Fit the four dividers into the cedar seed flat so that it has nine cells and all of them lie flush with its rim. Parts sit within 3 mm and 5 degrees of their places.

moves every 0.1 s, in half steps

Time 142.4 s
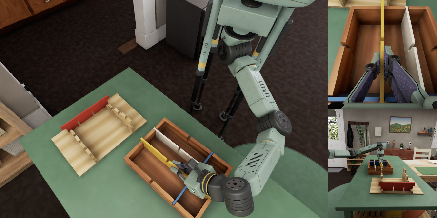C557 R511674304444567548565500576005e600661339

R500518500
R500518500
R501516499
R501514499
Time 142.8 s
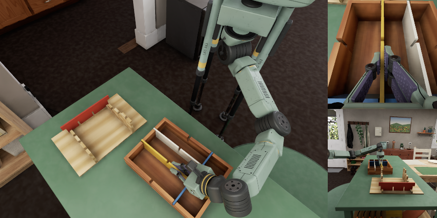C557 R511678303444567548565500576005e601663340

R500510500
R500506500
hold
hold
R500502500500500500514
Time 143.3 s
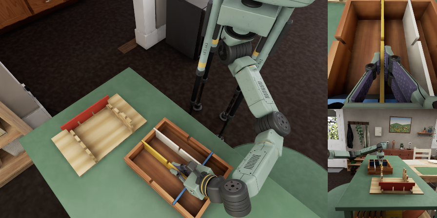C557 R511678304443567548565500576005e601664340

hold
hold
hold
hold
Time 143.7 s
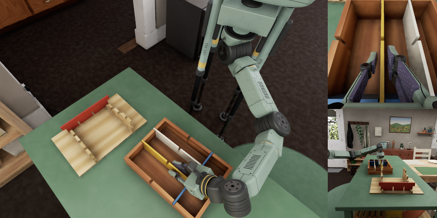C557 R511679304443567548565500576020e601664340

hold
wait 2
R500478500
R500454500
R497430500
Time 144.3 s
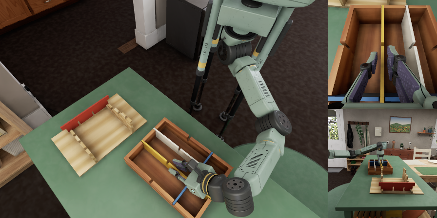C557 R511672303443567548565500576020e601662339

R491418505499496499500
R469424520496486493500
R444444534492476488503
R430472542491470487500
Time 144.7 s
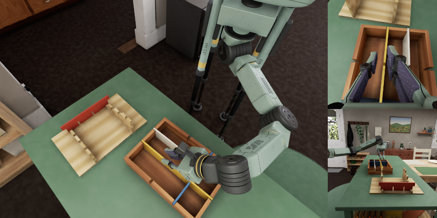C557 R502658309442573538555500584022e600652338

R430496542492468485504
R430506542492466485500
R428508543492466485500
R430510544494468484500
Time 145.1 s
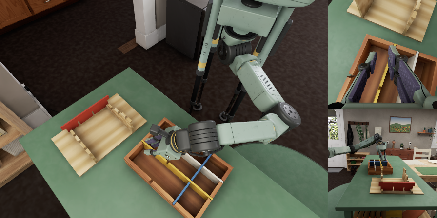C557 R489658317444580521535500593024e599646337

R428510546495468483500
R428508543497468481500
R427508544497466481503
R430508544498466483500
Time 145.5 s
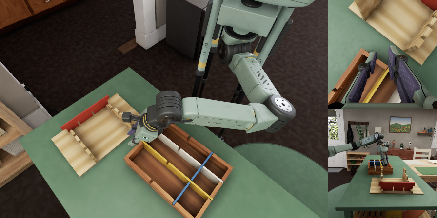C557 R473661326452588506512500599024e587635336

R430508544498466483505
R430508544500466482500
R431508543501468483500
R430508544504468483500
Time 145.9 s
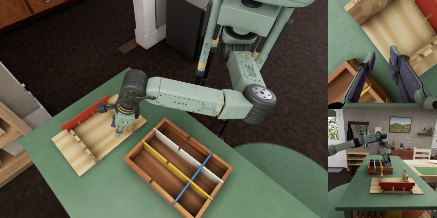C557 R456663337466594495484500599029e568623338

R430508544504468483500
R430508547504468483500
R430508547505468482503
R431508546507466483500
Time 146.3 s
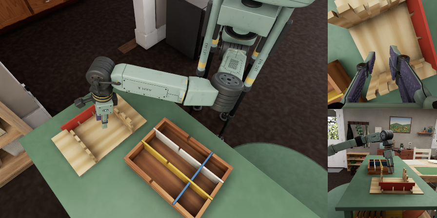C557 R440664347481598492460500592031e544618345

R428508546508466485504
R430508544508468485500
R433508545509470486500
R438508542508472488500
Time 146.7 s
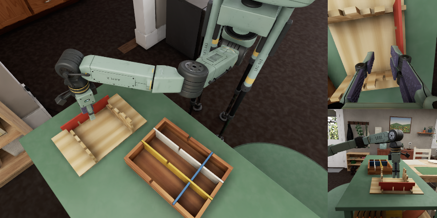C557 R427666356493600495442500581033e521619358

R446506535508476490500
R460504528506482495500
R472504520504486496500
R484502509503492497500
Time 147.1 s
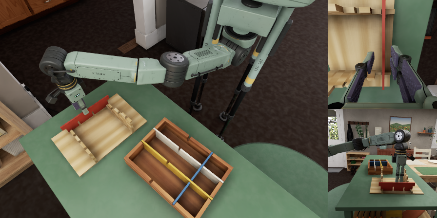C557 R417667363500600500430500571033e507622371

hold
hold
hold
R500522500
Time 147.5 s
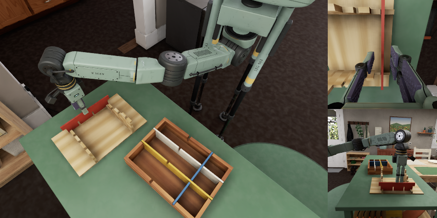C557 R417667363500600500429500571033e506622373

R499542499499500501497
R499550499
R499540499500500500500
R500522500
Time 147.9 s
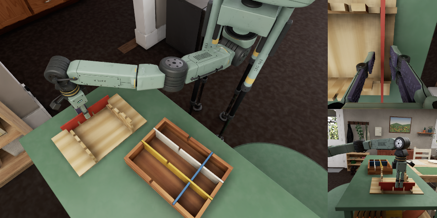C557 R417677363500600500429500571030e507626370

hold
hold
R500500500500500500470
hold
hold
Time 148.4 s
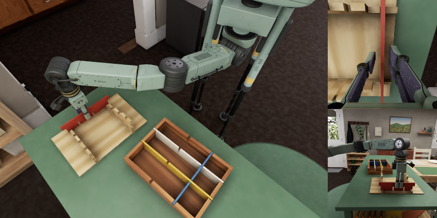C557 R417677363500600500429500571025e507626370

hold
hold
hold
hold
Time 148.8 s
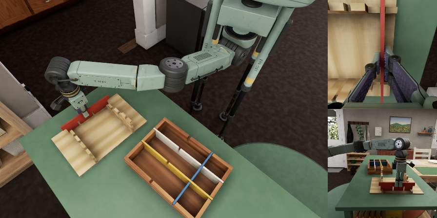C557 R417677363500600500429500571006e507626370

hold
hold
hold
R500478500
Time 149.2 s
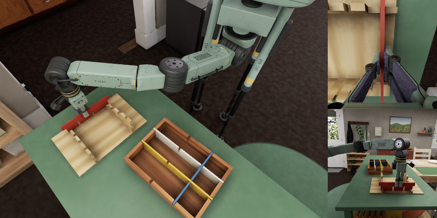C557 R417677363500600500429500571005e507626370

R500452500
R501426501
R503410500500502500500
R510400493500510500500
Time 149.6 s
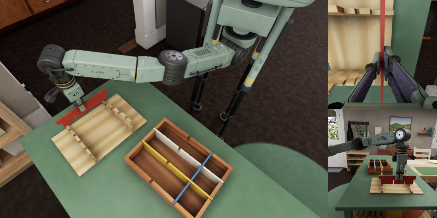C557 R417663362499600500430500571005e505620374

R520404490500520500500
R530436486499530499500
R538466482499536499500
R539490478500538500500
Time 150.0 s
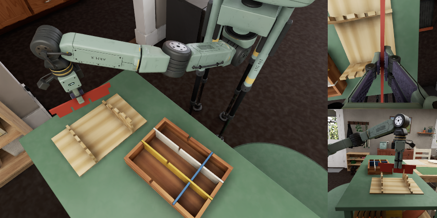C557 R423648360500600499446500584005e509613373

R541498477501538499500
R541500479501538499500
R539500481501538499500
R541500479500538500500
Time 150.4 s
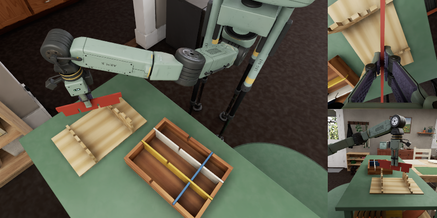C557 R432648355500600500472500596005e518612363

R541500479500538500500
R538500479501538499500
R538500479501538499500
R539500481500538500500
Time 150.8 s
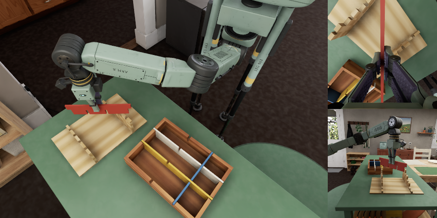C557 R440648351500600500501500600005e527612356

R541500479500538500500
R541500479501538499500
R539500481501538499500
R541500479500538500500
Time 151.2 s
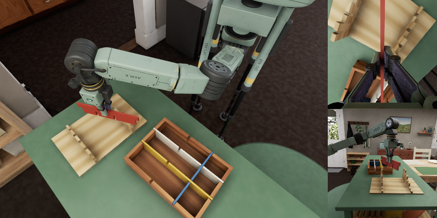C557 R449648346500600500529500596005e536612351

R539498478500538500500
R538498479501536499500
R538500479501536499500
R541500479500538500500
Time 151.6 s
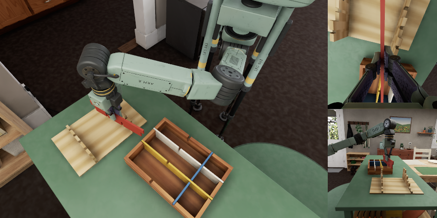C557 R458648342500600501555500583005e544613346

R541500479500538500500
R539500481500538500500
R539500481499538499500
R538498479499538499500
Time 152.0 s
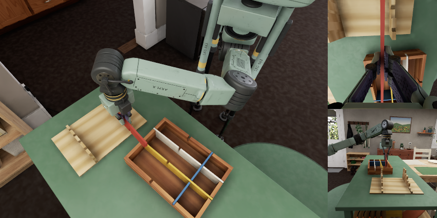C557 R466648337500600500577500564005e552614343

R539498478501538499500
R541500479501538499500
R541500479500538500500e541490495
R539500481500536500500e541486498
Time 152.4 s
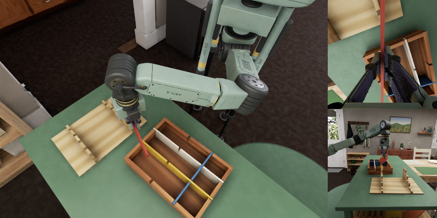C557 R475647333500600500592500539005e561615341

R539498481500538500500
R538500479500538500500
R539500478501538499500
R539500481501538499500e533500497
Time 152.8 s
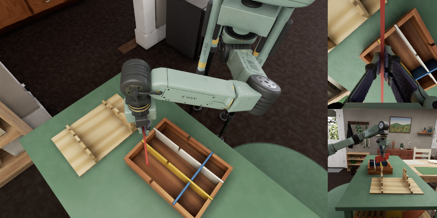C557 R484647328500600501599500512005e568615340

R539500481500538500500e540488502
R539498481500538500500e538488503
R538498479500538500500
R538500479499538499500
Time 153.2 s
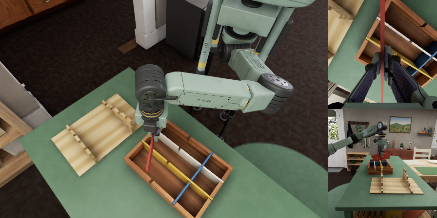C557 R492647324500600500598500483005e576614340

R541500479499538499500
R539500481500536500500e533502500
R541500479501538499500e536488508
R539506478501538499500e535494506
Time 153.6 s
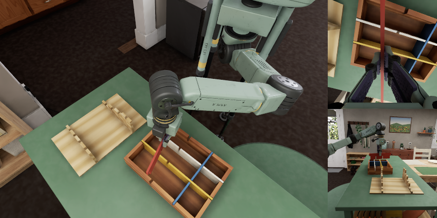C557 R501647319501600500589500455005e584614340

R536514481500536500500e534508502
R529534485500530500500
R522552488500522500500
R513554494500512500500
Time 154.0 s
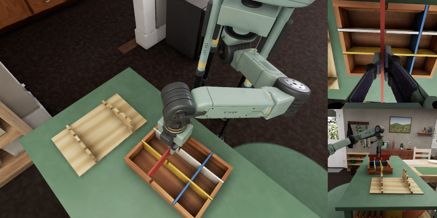C557 R508654316501600500577500436005e590618340

R504542499
R500522500
hold
R500500500
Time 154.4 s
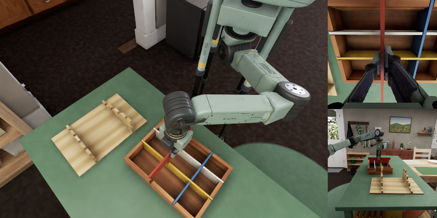C557 R508660316501600500576500435005e592622339

hold
R500502500
R500510500
R500520500
R501526499
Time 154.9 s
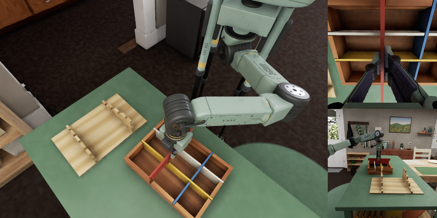C557 R508663316501600500576500435005e592623339

R501526499
R500526500
R499522499
R499512499
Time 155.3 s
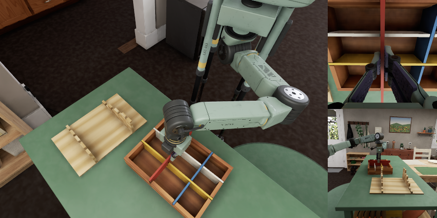C557 R508668315501600500576500435005e593625338

hold
hold
R500502500
R500504500
R500506500
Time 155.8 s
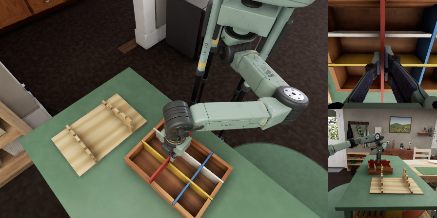C557 R508669315501600500576500435005e593626338

R500508500
R500512500
R500516500
R500518500
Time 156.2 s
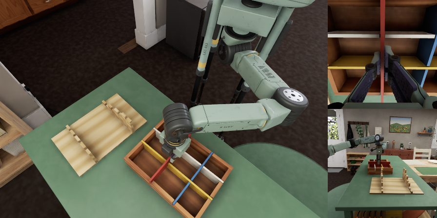C557 R508672315501600500576500435005e593627338

R500518500
R500518500
R500518500
R500516500
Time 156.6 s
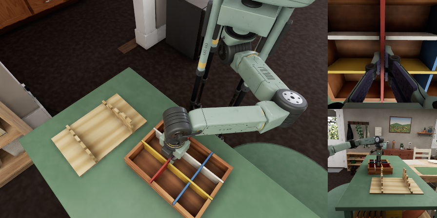C557 R508676315501600500576500435005e594629338

R500514500
R500510500
R500506500
hold
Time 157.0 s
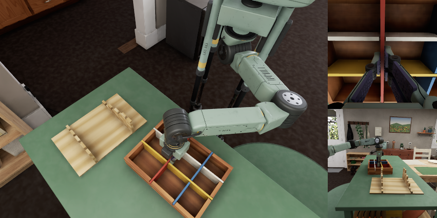C557 R508678315500600500576500435005e594630338

hold
R500502500500500500514
hold
hold
hold
